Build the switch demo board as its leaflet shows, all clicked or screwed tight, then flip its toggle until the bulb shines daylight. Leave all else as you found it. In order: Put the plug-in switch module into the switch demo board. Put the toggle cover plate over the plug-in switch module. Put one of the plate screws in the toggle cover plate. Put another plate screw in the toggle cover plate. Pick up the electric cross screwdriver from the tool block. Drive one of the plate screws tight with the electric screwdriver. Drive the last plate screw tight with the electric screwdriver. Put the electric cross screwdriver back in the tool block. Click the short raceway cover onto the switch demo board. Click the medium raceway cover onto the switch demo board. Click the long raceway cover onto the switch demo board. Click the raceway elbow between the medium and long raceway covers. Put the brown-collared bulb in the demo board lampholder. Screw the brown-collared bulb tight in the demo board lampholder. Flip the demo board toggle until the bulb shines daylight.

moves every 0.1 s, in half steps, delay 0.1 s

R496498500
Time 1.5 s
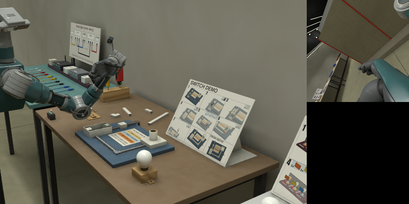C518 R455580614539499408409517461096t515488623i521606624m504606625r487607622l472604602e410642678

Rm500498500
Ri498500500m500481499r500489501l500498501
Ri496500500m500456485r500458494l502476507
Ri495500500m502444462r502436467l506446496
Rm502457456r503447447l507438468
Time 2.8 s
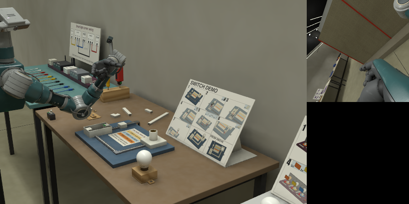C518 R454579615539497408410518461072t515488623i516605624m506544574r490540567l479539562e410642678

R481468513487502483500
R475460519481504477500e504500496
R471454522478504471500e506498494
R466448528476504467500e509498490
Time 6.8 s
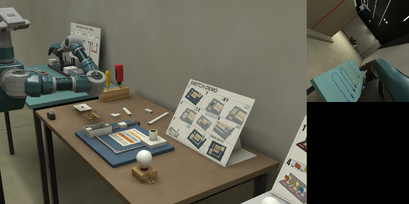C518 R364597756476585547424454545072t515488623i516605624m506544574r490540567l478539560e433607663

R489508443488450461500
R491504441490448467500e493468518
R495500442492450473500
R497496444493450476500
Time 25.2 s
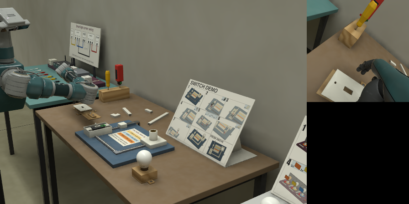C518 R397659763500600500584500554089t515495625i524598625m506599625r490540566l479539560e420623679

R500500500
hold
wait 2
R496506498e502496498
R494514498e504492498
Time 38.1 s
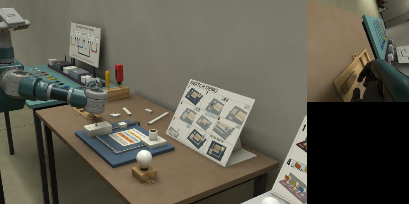C518 R417664730529591531426500567006t517532606i518561607m506543574r490540566l479540559e439615621

R498506502
R500514502
R502522504
R502526506
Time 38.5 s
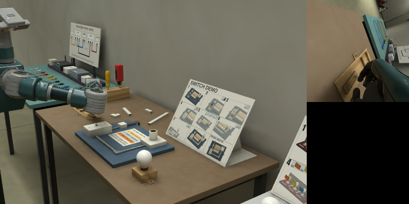C518 R417666730529591531426500567007t518531606i518563607m506543574r490540566l478539560e439616621

R502524504
R500520504t500503500i500498500
R498514504t500505500i501496500
R498510502i501496500
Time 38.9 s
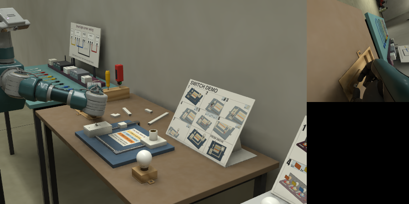C518 R418671731529591531426500567007t518532606i518563607m506543574r490540566l478539560e438619622

Ri501495500
Ri500495500
Rt500501500
Rt500499500
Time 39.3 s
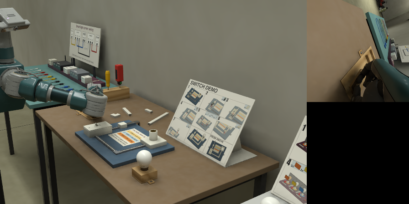C518 R418672731529591531426500567000t518536606i519557608m506543574r490540566l478539560e438619622

Rt500500499i500499499m500500499r500500499
Rt500502498i500498498m500500497r500500497l500500497
Rl501500497
Rt500503499i500496499m500500497r500500497
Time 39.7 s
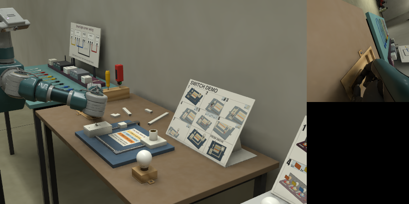C518 R418672731529591531426500567000t518536606i519556607m506543573r490540565l478539559e438619622

Rm500500497r500500497l501501498
Rm500500497l500500498
Ri501497498m500500497r500500497l500500498
Rt501504498m500500497r500500497l500500498
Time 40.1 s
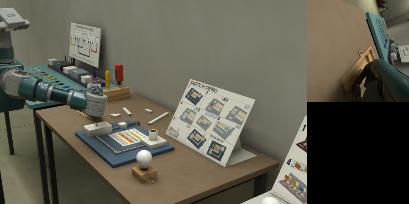C518 R418672731529591531426500567000t518536606i519555608m507544569r490540562l479540556e438619622

Rm500500497l500501498
hold
Rt500503499m500501498r500501499l500501498
hold
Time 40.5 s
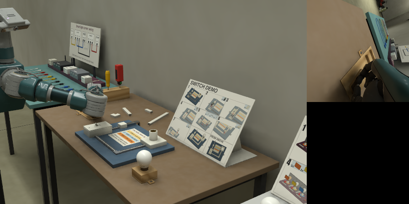C518 R418672731529591531426500567000t518536606i519556608m507544566r490540559l478541553e438619622

hold
R498498502i500496498r500501499
R498494502
R498486502
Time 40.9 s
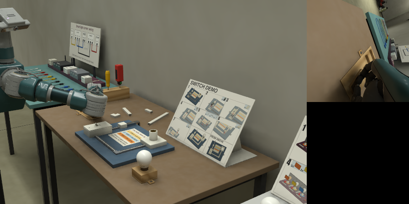C518 R418672731529591531426500567000t518536606i519555608m507545565r490541558l478541552e438619622

R498478498
R503472486
R510468469
R521468443
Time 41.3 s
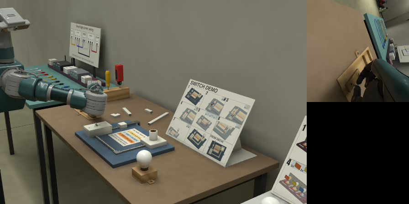C518 R419667729529591531426500567000t518536606i519555608m507545565r490542558l478541552e439617621

R531470422
R537472408e480478401
R540476402e472476398
R540478400e464478400
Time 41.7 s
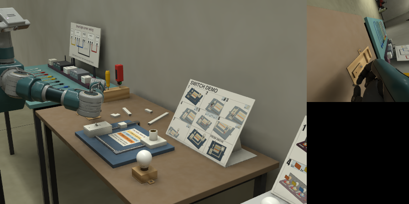C518 R427661711529590531426500567000t518536606i519555608m507545565r490542558l478541552e436613603

R540478398e457478405
R542480398
R542480400
R538488404
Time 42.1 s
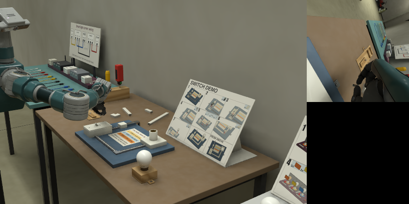C518 R436656689529590532426500568000t518536606i519555608m507545565r490542558l478541552e427608582

R535494414
R526500437
R516504461
R507502482
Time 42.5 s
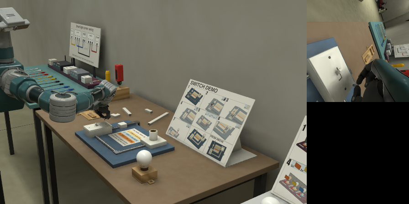C518 R443655672529590532426500568000t518536606i519555608m507545565r490542558l478541552e417605570

hold
hold
hold
hold
hold
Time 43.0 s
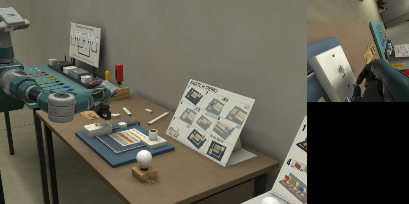C518 R444655671529591531426500568000t518536606i519555608m507545565r490542558l478541552e416605568

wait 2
R496500502496498496500
R494500502491500489500
R494500500485500483500
R494500500483500479500
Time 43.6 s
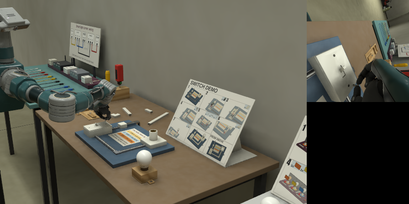C518 R444656671533590527426507567000t518536606i519555608m507545565r490542558l478541552e417605569

R494502500485500479500
R496504500487500483500
R496506500493500490500
R496506502
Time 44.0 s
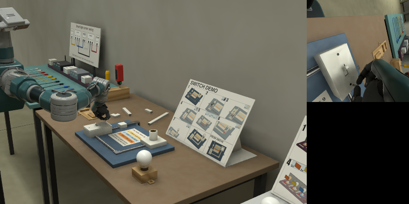C518 R444656670545587518428524565000t518536606i519555608m507545565r490542558l478541552e418604570

R496502500
hold
hold
hold
R498500500506500500500
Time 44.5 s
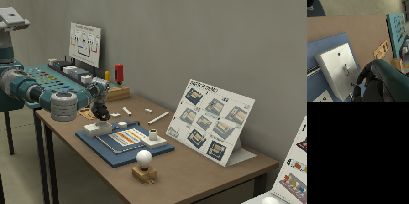C518 R444657670546587518429525565000t518536606i519555608m507545565r490542558l478541552e418604570

R498500500516500499500
R496500500524500499500
R498500498530500500500
R498502498532500500500
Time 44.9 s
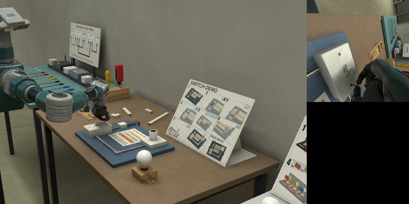C518 R444657670546583532429514569000t518536606i519555608m507545565r490542558l478541552e413604565

R498502500532500498500
R498502500528500498500
R498500500520500499500
R498500500510500499500
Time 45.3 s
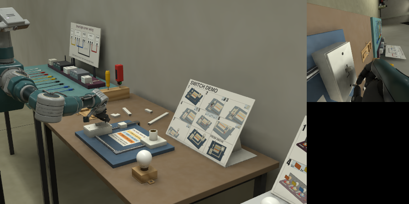C518 R444657670547575546429501570000t518536606i519555608m507545565r490542558l478541552e408602561

R498500502504500500500
hold
hold
R498502502500500498500
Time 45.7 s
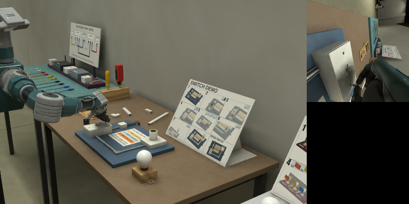C518 R444657670547574549429499570000t518536606i519555608m507545565r490542558l478541552e407602560

R498506500502500498500
R498508500
R498508502
R498508502
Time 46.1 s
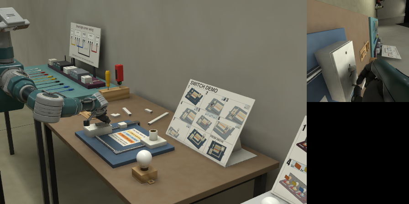C518 R444659670547573549429498570000t518536606i519555608m507545565r490542558l478541552e407602560

R498508502
hold
hold
hold
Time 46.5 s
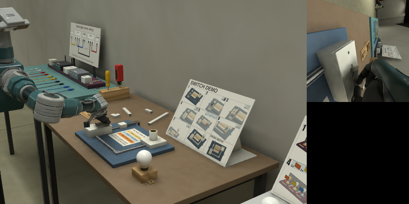C518 R444660671547573549429499570000t517536606i519555608m507545565r490542558l478541552e407602560

Rt500501500i500498499
Rt500500499i500499500
Rt500499500i500501500
Rt500498500i500502500
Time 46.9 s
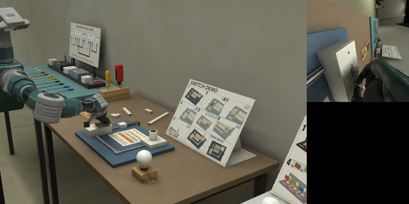C518 R444660670547573549429499570000t517536606i519555608m507545565r490542558l478541552e407602560

Rt500497501i500503500
Rt500496500i499505500m500500501r500500501l500500501
Rt500497500i499505500m500499505r500500503l500500503
Ri499504500m500499507r500499504l500499503
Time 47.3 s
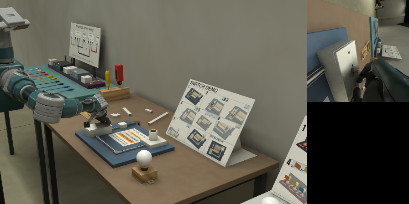C518 R444660670547573549429499570005t517532606i518559608m507545565r490542558l478541552e407602560

Rm500499507
Rm500500505l501498504
Rr500500502
hold
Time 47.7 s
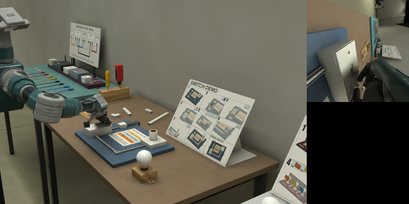C518 R444660671547573549429499570007t517531606i518562608m507543573r490541562l478539556e407602560

Rr500500502l500500502
Rr500500502
Rr500500502
R496500500500500496500r500500502
R494500500502500492500
R494500498503502490500
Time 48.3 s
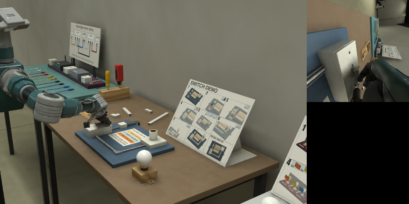C518 R444660670549572550429500570007t517531606i518562608m507543574r490541565l478539559e407602560

R494500498503502490500
R494500500502502492500
hold
R498498502500500498500
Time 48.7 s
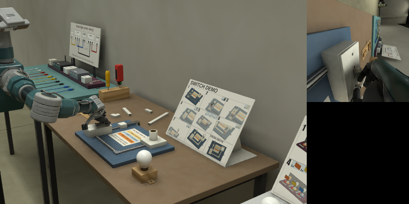C518 R444660670554568550430503571007t517531606i518562608m507543574r490541566l478539559e405601559

hold
hold
Rt500505500i500495500
hold
hold
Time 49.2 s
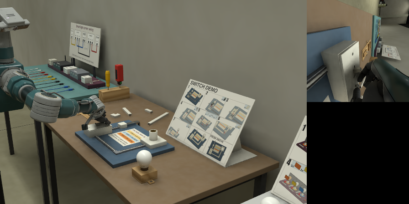C518 R444660670554567550430503571004t517533606i518560608m507543574r490541566l478539559e405601559

Ri500495500
Ri500495500
Rt500497500i500499499
Rt501500499i501498498m500500499r500500499l501500499
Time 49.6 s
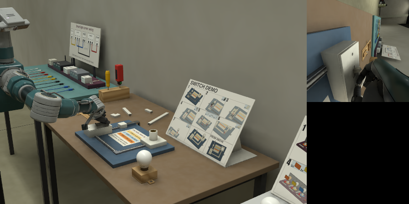C518 R444660670554567550430503571000t517535606i518556609m507543574r490541566l478539559e405601559

Rt501501498m500500497r500500497l501500497
Rt500502499
Ri500498500m500500497r500500497
Rm500500497r500500497l500501498
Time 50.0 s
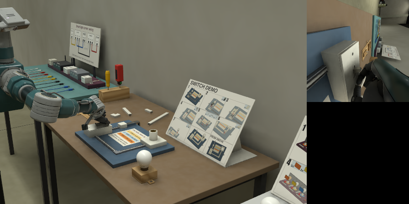C518 R444660670554567550430503571000t518535605i519555607m507544571r490541563l479539556e405601559

Rr500501498
Rt500502500i500498499
hold
hold
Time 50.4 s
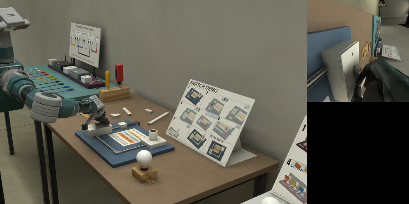C518 R444660670554567550430503571000t517535606i519555608m507544568r490541561l479540555e405601559

hold
R498498502496500508500
R500498502489500515500
R500496504485500519500
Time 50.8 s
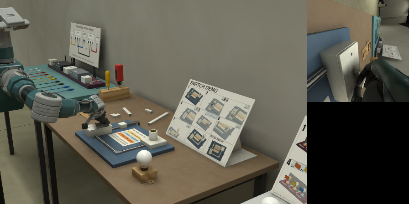C518 R444660670551571549430502571000t517535606i519555608m507544568r490541561l479540555e406602559

R500496504483500521500
R500498502489500515500
R498502502494500508500
R496502502
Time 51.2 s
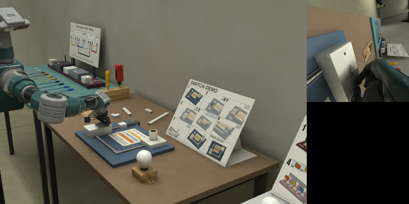C518 R444660670541581542430499571000t517535606i519555608m507544568r490541561l479540555e410603562

R496504502
hold
hold
Ri500499500
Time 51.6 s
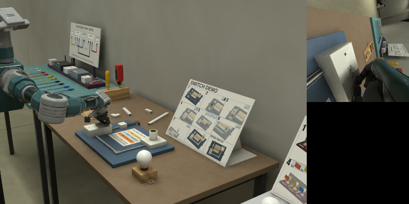C518 R444661670541582541429500571000t517537605i519553607m507543568r490541561l479540555e410604563

Rt500499500i500501501m500500501r500500501l500500501
Rt500496501i499506501m500499503r500499503l500499502
Rt500495501i499509501m499500505r500498504l500499504
Rt500495501i498509501m499500505l500499504
Rt500496501i499507501m500500502r500500502l500500502
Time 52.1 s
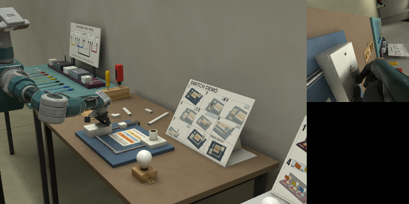C518 R444661670541582541430500571002t517534606i518559607m506543572r491540564l479539558e410604563

Ri499505501m500500502l500500501
Rt500498501i499504501r500501501
hold
hold
R502500504t501502499i501497499m500501498r499500499l500500499
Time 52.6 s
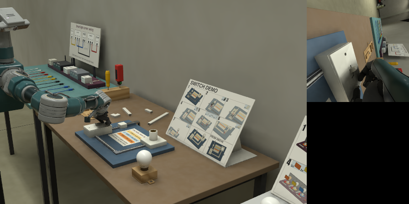C518 R444661670541582541430500571007t517531606i518564607m506543575r491540566l478539559e410604563

R504500504t501504499i501496499m500500497r500500497l501500497
R506500506m500500497
R504500504m500500497r500500497
Ri500499500m500500497r500500497l501500498
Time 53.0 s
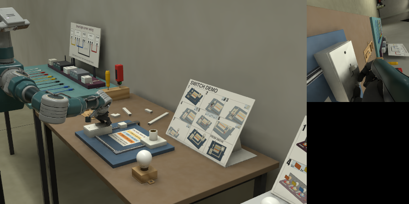C518 R445661671541582541429500571003t518534605i518561606m506543572r490540563l479539557e411604563

Rm500500497l500500498
R498498502t500499500m500500497r500500497l500501498
Rt500498501r500501498
Rt500497501i500501501r499501500l500501500
R500500504t499497501i499502501m500500506r500500504l500499503
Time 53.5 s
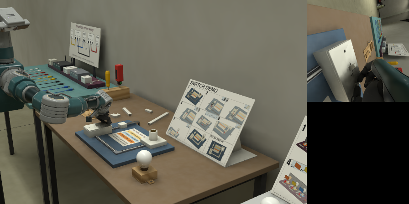C518 R445661671541582541429500571002t518535605i519560606m506543568r490540560l479540554e411604564

Rt500501501i500499501m500500507r500499506l500499505
R500500504t500504501i500496501
Ri500496501
Ri500496500
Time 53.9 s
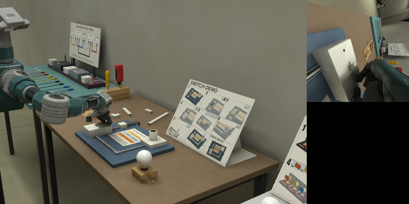C518 R446661671541581541430500571002t517535606i518560607m506543574r490540565l479539559e412605564

Rt500497500i500500501
Rt500499499i500498499m500500499
Rt501501498i501497498m500500497r500500497l501500497
Ri501496498
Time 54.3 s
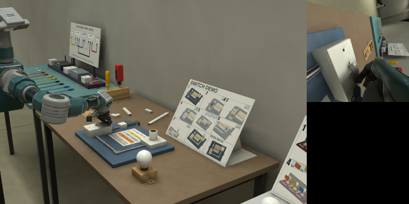C518 R446661671541581541430500571001t517535606i518558608m506543574r490540566l479539559e412605564

Rt500503499m500500497
Rm500500497r500500497l500500498
Rt500502500i500498500m500500497l500500498
Rm500500497r500500497l500500498
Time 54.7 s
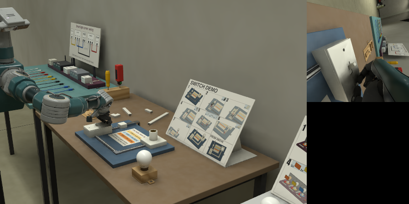C518 R446661672541582541430500571000t517536605i519556606m506543570r491540562l479539556e412605564

Rt501503499m500500497r500501498l500501498
Rm500500497
Ri501497500m500501498r499501498
hold
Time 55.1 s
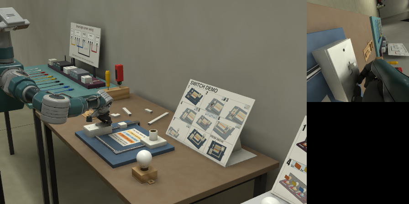C518 R446661671541582541430500571000t517536606i519556607m506543566r491540559l479540554e412605564

Ri500497499m500501499r499501499l500501499
hold
hold
R496500500t500504499r500501499
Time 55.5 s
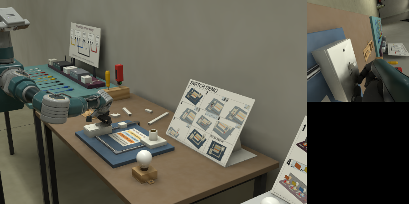C518 R446661671541582541430500571000t518536606i519556607m506545565r490541558l478541553e412605564

R494500500
R492500500
hold
R496500500
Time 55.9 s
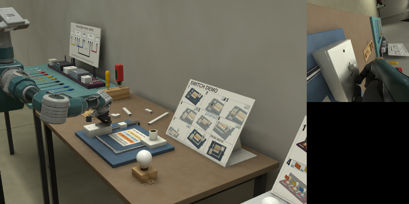C518 R445661671541582541429500571000t517537606i519556607m506545565r490542557l478541553e411604564

R496500500
hold
hold
hold
